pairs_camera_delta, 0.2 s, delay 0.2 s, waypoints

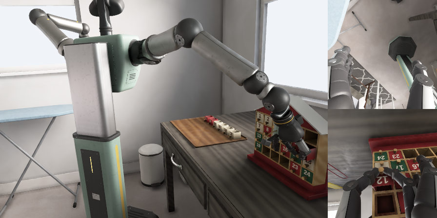R 456 153 769, 50 78 37, -27 -26 93, 7, tips 0 -15 145, 23 77 145, 0 9 146, -23 78 145. L -551 -272 1651, 5 97 24, 91 5 -40, 126, tips 0 76 145, 23 -74 147, 0 -74 147, -23 -74 147. Base. Camera 1303, -5 -97 -24

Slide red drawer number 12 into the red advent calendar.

R: position x=+3 y=-3 z=+3 rotation rx=-0.1 ry=+1.1 rz=+2.1 grip=-7 thumb thumb_x=+0 thumb_y=+10 thumb_z=-4 index index_x=+0 index_y=+0 index_z=+0 middle middle_x=+0 middle_y=-17 middle_z=-7 ring ring_x=+0 ring_y=-1 ring_z=+0 | L: position x=+0 y=+0 z=-1 rotation rx=+0.0 ry=+0.0 rz=+0.0 | base forward=+0 left=-1 turn_left=+0.0
